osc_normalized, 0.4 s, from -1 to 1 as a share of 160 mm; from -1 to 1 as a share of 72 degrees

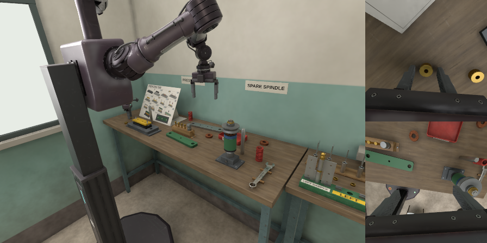R 437 -273 318, 0 0 -100, 26 -97 0, 110. L 454 592 22, 0 0 -100, -71 -71 0, 45. Base. Camera -292 -857 561, 64 67 -37, 70 -71 -8

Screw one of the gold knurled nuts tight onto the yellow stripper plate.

[0.000, 0.000, 0.000, 0.000, 0.000, 0.000, -1.00, -0.002, -0.001, -0.025, -0.001, 0.001, 0.003, 0.18, 0.000, 0.000, 0.000]
